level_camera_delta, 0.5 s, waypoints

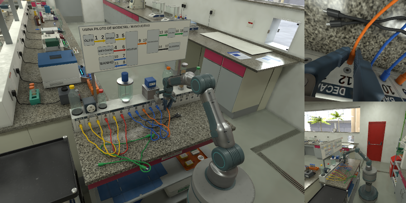R 146 907 1276, -2 100 5, -89 0 -45, 15. Base. Camera 962, 2 55 83, 100 -4 0

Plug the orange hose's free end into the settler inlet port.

R497498506500499500485
